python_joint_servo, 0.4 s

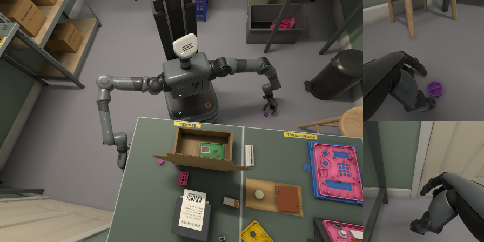R joints 68 121 -88 106 -95 26 -114, 516 -500 416, 34 25 -91, 70 -72 6, 39, tips 17 8 124, 27 84 125, 6 44 75, -13 40 67. L joints 6 81 -90 53 -106 -36 -91, 246 647 36, 34 -33 -88, -61 -79 5, 36, tips 16 -11 124, 27 -82 125, 6 -44 75, -13 -40 67. Torso joints 52. Base. Camera 743 -70 1523, -38 -4 -92, 22 97 -13
right.servo_j([1.182, 2.117, -1.533, 1.849, -1.658, 0.462, -1.990])
right.gripper.move(0.039)
right.move_thumb(0.017, 0.008, 0.124)
right.move_index(0.027, 0.084, 0.125)
right.move_middle(0.006, 0.044, 0.075)
right.move_ring(-0.013, 0.040, 0.067)
left.servo_j([0.105, 1.408, -1.579, 0.921, -1.857, -0.628, -1.597])
left.gripper.move(0.036)
left.move_thumb(0.016, -0.011, 0.124)
left.move_index(0.027, -0.082, 0.125)
left.move_middle(0.006, -0.044, 0.075)
left.move_ring(-0.013, -0.040, 0.067)
torso.move(0.052)
base.move(0.000, 0.000, 0.000)

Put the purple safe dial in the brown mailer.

right.servo_j([1.184, 2.117, -1.529, 1.853, -1.667, 0.469, -1.982])
right.move_thumb(0.017, 0.007, 0.124)
right.move_middle(0.006, 0.043, 0.075)
left.servo_j([0.131, 1.272, -1.577, 0.783, -1.881, -0.602, -1.574])
left.move_thumb(0.017, -0.010, 0.124)
left.move_index(0.026, -0.082, 0.125)
base.move(0.000, 0.000, 0.001)
